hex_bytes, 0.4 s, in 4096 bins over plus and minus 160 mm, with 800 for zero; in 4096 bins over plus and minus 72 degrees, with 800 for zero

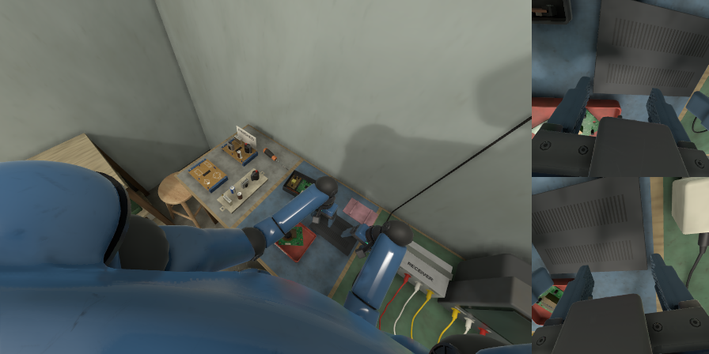R 357 747 192, -15 98 14, 73 21 -65, 72. L 247 747 290, 16 98 -14, 73 -21 -65, 72. Base. Camera 1622, 0 83 56, 100 0 0

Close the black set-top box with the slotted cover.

8F18669EB7F57F47FF3B78E479E9F58007FD80E3CB800800800
